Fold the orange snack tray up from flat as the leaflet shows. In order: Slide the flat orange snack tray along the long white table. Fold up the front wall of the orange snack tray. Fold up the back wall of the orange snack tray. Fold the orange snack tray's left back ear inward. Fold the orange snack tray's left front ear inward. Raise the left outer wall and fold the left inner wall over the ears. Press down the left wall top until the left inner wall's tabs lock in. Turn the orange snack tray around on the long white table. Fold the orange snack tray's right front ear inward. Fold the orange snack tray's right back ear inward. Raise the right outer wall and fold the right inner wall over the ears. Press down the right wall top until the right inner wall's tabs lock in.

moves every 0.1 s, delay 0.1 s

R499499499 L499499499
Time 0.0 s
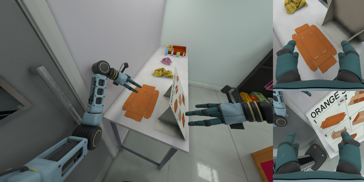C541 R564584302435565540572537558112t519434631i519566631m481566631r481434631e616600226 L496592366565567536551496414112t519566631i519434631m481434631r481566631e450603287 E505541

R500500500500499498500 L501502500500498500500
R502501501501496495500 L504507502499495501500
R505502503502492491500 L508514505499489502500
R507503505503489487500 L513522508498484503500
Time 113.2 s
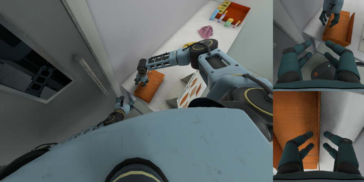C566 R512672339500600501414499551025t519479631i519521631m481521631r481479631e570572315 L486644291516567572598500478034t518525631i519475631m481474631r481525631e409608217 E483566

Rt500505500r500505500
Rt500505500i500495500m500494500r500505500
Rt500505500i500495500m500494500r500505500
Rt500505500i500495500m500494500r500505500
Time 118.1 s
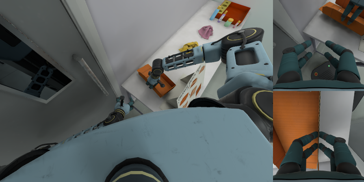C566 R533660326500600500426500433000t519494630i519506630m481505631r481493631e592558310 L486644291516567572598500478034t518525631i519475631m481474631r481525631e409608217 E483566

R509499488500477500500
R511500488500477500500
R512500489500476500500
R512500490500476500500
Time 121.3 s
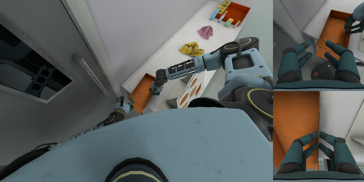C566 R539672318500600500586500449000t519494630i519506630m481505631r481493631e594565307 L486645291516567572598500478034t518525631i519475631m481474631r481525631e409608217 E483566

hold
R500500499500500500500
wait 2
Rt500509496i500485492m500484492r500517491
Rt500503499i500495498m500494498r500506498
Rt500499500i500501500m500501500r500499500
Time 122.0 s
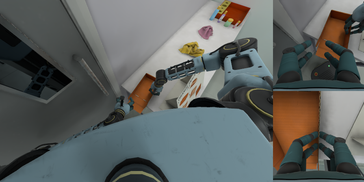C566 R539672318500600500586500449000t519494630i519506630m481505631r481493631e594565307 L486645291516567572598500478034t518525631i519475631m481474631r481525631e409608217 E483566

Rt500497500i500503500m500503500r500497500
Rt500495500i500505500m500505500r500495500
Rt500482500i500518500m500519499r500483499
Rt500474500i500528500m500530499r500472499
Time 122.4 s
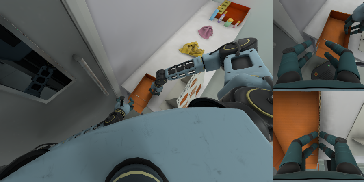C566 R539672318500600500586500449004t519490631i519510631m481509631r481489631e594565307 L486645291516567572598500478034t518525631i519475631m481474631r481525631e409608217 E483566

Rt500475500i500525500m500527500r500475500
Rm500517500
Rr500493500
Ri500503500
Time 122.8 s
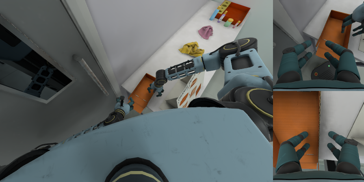C566 R539672318500600500586500449056t519463631i519536631m481536631r481464631e594565307 L486645291516567572598500478034t518525631i519475631m481474631r481525631e409608217 E483566

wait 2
R500499499
R500496499
R499487499
R499478499
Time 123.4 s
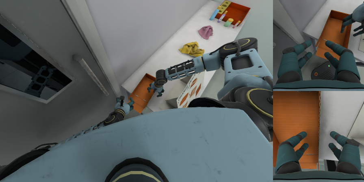C566 R539671318500600500586500449059t519462631i519537631m481537631r481463631e595564307 L486645291516567572598500478034t518525631i519475631m481474631r481525631e409608217 E483566

R500473500
R501473502500503500500
R504477508500508500500
R506482514500514500500
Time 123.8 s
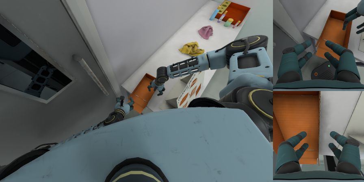C566 R539664319500600500585500448059t519462631i519537631m481537631r481463631e598561305 L486645291516567572598500478034t518525631i519475631m481474631r481525631e409608217 E483566

R508486518499520500500
R508488520500523500500
R506491518500524500500
R503493515500524500500e500496501
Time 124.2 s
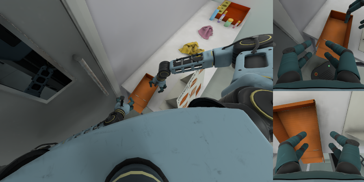C566 R542659324500600499572500431059t519462631i519537631m481537631r481463631e600559304 L486645291516567572598500478034t518525631i519475631m481474631r481525631e409608217 E483566

R499494509500524500500
R496495506500524499500
R494496503500524499500
R493496502501523499500
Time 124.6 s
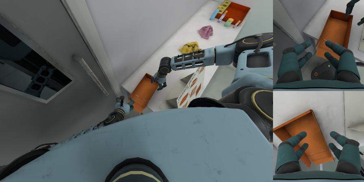C566 R541657328500600499552499414059t519462631i519537631m481537631r481463631e599558304 L486644291516567572598500478034t518525631i519475631m481474631r481525631e409608217 E483566

R493497502501523498500
R492497502501523498500
R492497502501524498500
R492498501500524498500
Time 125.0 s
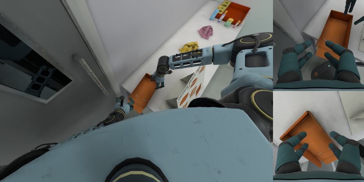C566 R539656329502600500528500404059t519462631i519537631m481537631r481463631e598559306 L486644291516567572598500478034t518525631i519475631m481474631r481525631e409608217 E483566

R492498501500523498500
R492498501500523498500
R493499501501522497500
R493499502501522497500
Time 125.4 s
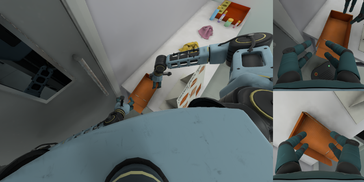C566 R537656329504600499502499400059t519462631i519537631m481537631r481463631e595560307 L486644291516567572598500478034t518525631i519475631m481474631r481525631e409608217 E483566

R493499502500522497500e489501507
R493500501500523497500e489500507
R494500502499523497500
R494500501499523497500
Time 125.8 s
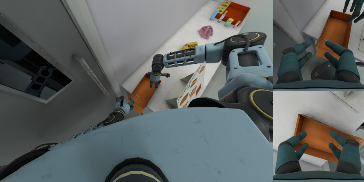C566 R535656330507600498477500403059t519462631i519537631m481537631r481463631e592561309 L486644291516567572598500478034t518525631i519475631m481474631r481525631e409608217 E483566

R494499502499523496500
R494499501499522496500
R495499501499516497500
hold
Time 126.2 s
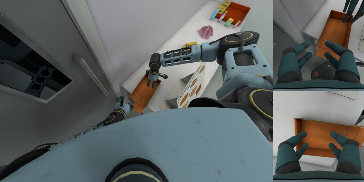C566 R533656331510599495454500411059t519462631i519537631m481537631r481463631e589562311 L486644291516567572598500478034t518525631i519475631m481474631r481525631e409608217 E483566

hold
R500499499500502500500
hold
hold
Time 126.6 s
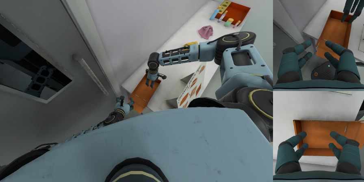C566 R533656331511599494449500414059t519462631i519537631m481537631r481463631e588562311 L486644291516567572598500478034t518525631i519475631m481474631r481525631e409608217 E483566

R498500500499507499500
R497500501498514498500
R495500501498520497500
R495499501497522496500
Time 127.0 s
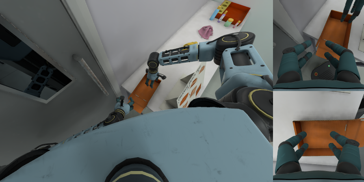C566 R532656331511599491442499419059t519462631i519537631m481537631r481463631e587563312 L486644291516567572598500478034t518525631i519475631m481474631r481525631e409608217 E483566

R495499501497522496500
R495499501497522497500
R495500501496521498500
R495500501496521498500
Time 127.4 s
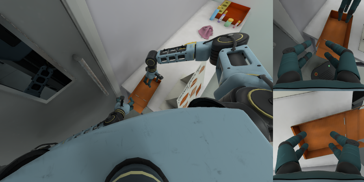C566 R531656332512598485424500435059t519462631i519537631m481537631r481463631e585564312 L486644291516567572598500478034t518525631i519475631m481474631r481525631e409608217 E483566

R495501500495522498500e491503503
R495501500495522498500
R495501501495522498500
R495502501494523498500
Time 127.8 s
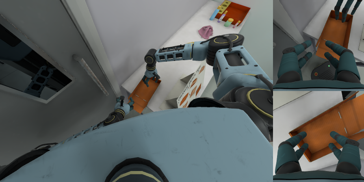C566 R529656332510597477410499456059t519462631i519537631m481537631r481463631e582565313 L486644291516567572598500478034t518525631i519475631m481474631r481525631e409608217 E483566

R495503501493523498500
R495503500493523498500
R496504500493522498500
R497504500492522499500
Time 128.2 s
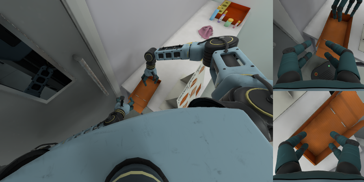C566 R527657333505595468402498480059t519462631i519537631m481537631r481463631e580568313 L486645291516567572598500478034t518525631i519475631m481474631r481525631e409608217 E483566

R497505499492522499500
R497505498491522499500 L499501501
R497506497491521499500 L494508511501499499500
R498506497491521500500 L489516524501497499500
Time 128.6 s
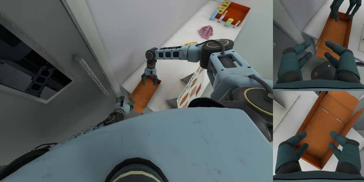C566 R526659332498591459400499504059t519462631i519537631m481537631r481463631e579571313 L486645291516567572598500478034t518525631i519475631m481474631r481525631e409608217 E483566

R498507496490521501500e499508498 L483525538502496499500e501500516
R498508495490522503500 L480530547502495500500e503501521
R497509494489522504500 L480530548502496500500
R498510493489522504500 L481527544502496500500
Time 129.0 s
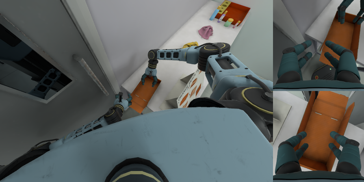C566 R525661331486586451404500527059t519462631i519537631m481537631r481463631e579574311 L481653303513566574598500482034t518525631i519475631m481474631r481525631e410608223 E483566

R498512493490522504500 L485521533e511505508
R498515492491520504500 L489514523502498500500e511505502
R498518494493515504500 L494508512e508504499
R499520495496510503500 L497504505501499500500
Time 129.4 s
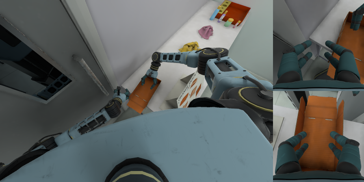C566 R524665329470579447413500549059t519462631i519537631m481537631r481463631e580578309 L476659314511565576599500485034t518525631i519475631m481474631r481525631e413610224 E483566

R499523497
R499525498
R499523498
R500519499
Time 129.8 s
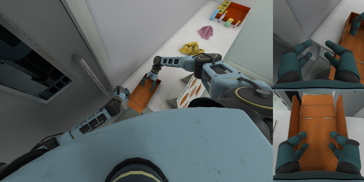C566 R524674328465577446416499554059t519462631i519537631m481537631r481463631e576583308 L476660315511564576599500486034t518525631i519475631m481474631r481525631e413610224 E483566

R500512499
R501510498
Rm500502500
Rr500501501
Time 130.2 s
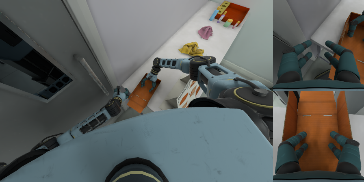C566 R524675330465577447416499555059t519462631i519537631m481536631r481461630e575585309 L476660316511564576599500486034t518525631i519475631m481474631r481525631e414610226 E483566

hold
Rm500503501
Rm500503502r500502502
hold
Rm500504502 L501500502
R501509499499500500500r500502502 L501500504
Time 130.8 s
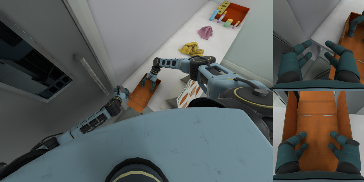C566 R524675330465577447416499554059t519462631i519537631m481536631r481462631e575584309 L476660316511564576599500486034t518525631i519475631m481474631r481525631e413610226 E483566

hold
Rr500502502
Rm500505501
R501510498
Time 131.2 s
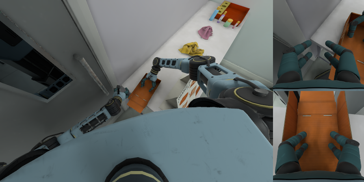C566 R524675330466577447416500554059t519462631i519537631m481536631r481462631e574585309 L476660317511564576599500486034t518525631i519475631m481474631r481525631e414610227 E483566

Rm500506501r500503501
hold
L501502502
Rm500507501r500503501 L502507503
L503515504
L503524505e513507497
Rr500503501 L506527502e518509493
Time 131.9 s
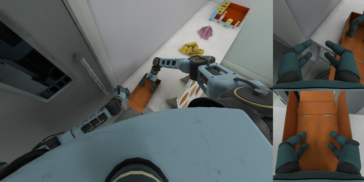C566 R524675330466577447416500554059t519462631i519537631m481536631r481462631e574584309 L477663317510564576599500486034t518525631i519475631m481474631r481525631e416611227 E483566

Rm500508501 L513520493e518509488
L522510484
L530503480
L536500484
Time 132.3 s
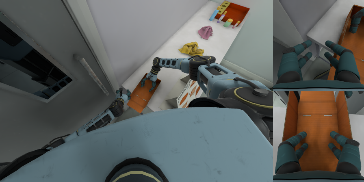C566 R524675330466577447416500554059t519462631i519537631m481537631r481462631e574584309 L481668315511564576599500486034t518525631i519475631m481474631r481525631e422614223 E483566

Rm500508501 L538501496r500501500
Rm500509501r500503500 L538502509e530507513
L534505521
L528506528
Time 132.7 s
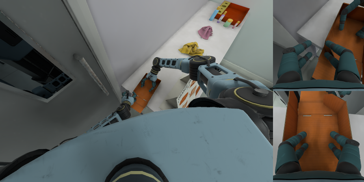C566 R524674330465577447416500554059t519462631i519537631m481537631r481462631e574584309 L492669313510564576599500486034t518525631i519475631m481474631r481525631e431616225 E483566

L522505532
Rr500503501 L517504533
L509503532
L503503529
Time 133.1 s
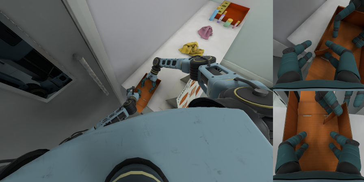C566 R523674330465577447416499554059t519462631i519537631m481537631r481463631e574584309 L499670322510564576599500486034t518525631i519475631m481474631r481525631e439616233 E483566

Rm500509501 L497503525
L495503518r500501501e499496513
L496501508
Rr500502501 L500499497
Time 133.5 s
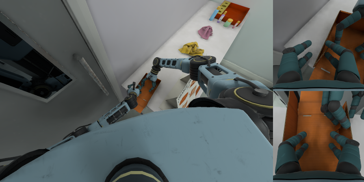C566 R523674330465577447416499554059t519462631i519537631m481537631r481463631e574584309 L499671329511564576599500486034t518525631i519475631m481474631r481526631e440615237 E483566

L504495486
Rm500509501 L506491479r500499499
L504487478
L499481482
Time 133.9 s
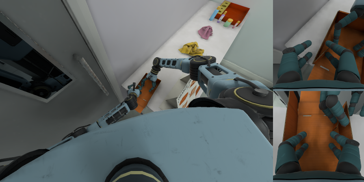C566 R523674330465577447416499554059t519462631i519537631m481537631r481463631e574584309 L500669325511564576599500486034t518525631i519475631m481474631r481526631e439616233 E483566

L494473488e484500491
L492470490500501500500
Rm500510501 L498477486499503500500
L510488477500507500500
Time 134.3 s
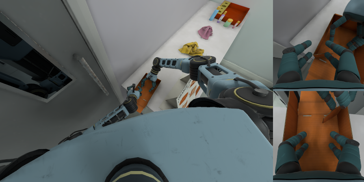C566 R523675330465577447416499554059t519462631i519537631m481537631r481463631e574584309 L499660320511564576599500485034t518525631i519475631m481474631r481525631e434616230 E483566

L525497466500511500500
L537501457500514500500e499502485
L545503453500517500500e502502487
L549503452499518500500e505502489
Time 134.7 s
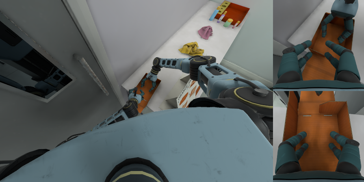C566 R524674330465577447416499554059t519462631i519537631m481537631r481463631e574584309 L509659306522564574596501472034t518525631i519475631m481474631r481525631e433617225 E483566

R500510499r500501501 L550503452499518500500e508502491
L549503455499518499500
L544503459500516499500
L537503466500514499500
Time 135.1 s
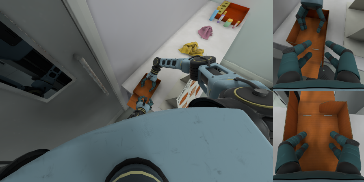C566 R524674330465577447416499554059t519462631i519537631m481538631r481463631e574584309 L523659293534564569590500456034t518525631i519475631m481474631r481525631e436617223 E483566

L528502476499510500500
L518502484499507500500
L510501492
Rr500500501
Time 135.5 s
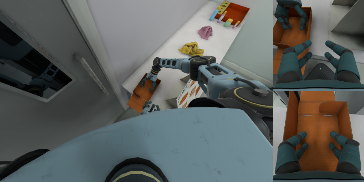C566 R523675330465577447416499554059t519462631i519537631m481538631r481463631e574584309 L532660284541564565584500446034t518525631i519475631m481474631r481525631e439618221 E483566

Rm500510500
hold
Rr500500502
hold
hold
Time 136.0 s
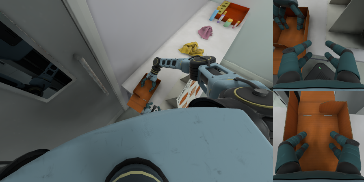C566 R524675330465577447416500554059t519462631i519537631m481538631r481463631e574584309 L533660283542564564584500445034t518525631i519475631m481474631r481525631e439618221 E483566

Rr500499501
Rr500499501 L499501503
L499502503
hold
hold
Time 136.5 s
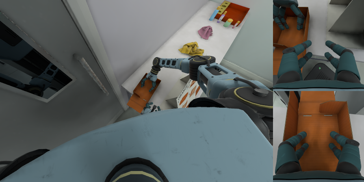C566 R524674330466577447416500554059t519462631i519537631m481538631r481463631e574584309 L532660284542564564584500445034t518525631i519475631m481474631r481525631e439618221 E483566

Rr500498501
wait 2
L500505503e499500504
L500511503
L501521505
